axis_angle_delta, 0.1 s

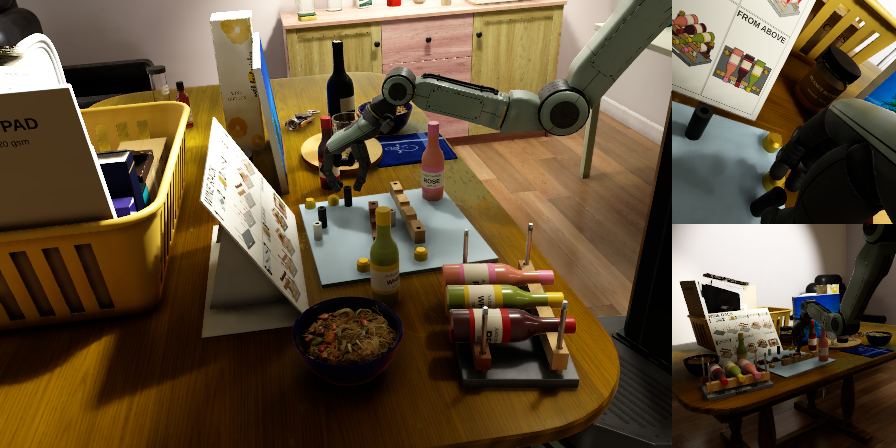R 625 -417 66, 0 0 -100, 74 -67 0, 27, tips 19 33 148, 30 80 150, 8 79 150, -14 48 80. Base. Camera 1233 747 666, -39 -79 -47, -88 47 -6

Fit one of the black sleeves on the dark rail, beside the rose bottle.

position: 0.0 0.1 -1.0; rotation: -0.29 -0.95 0.07 0.2; gripper: 2.7; thumb: 0.0 0.0 0.0; index: 0.0 0.0 0.0; middle: 0.0 0.0 0.0; ring: 0.0 0.0 0.0
base: 0.0 0.0 0.0
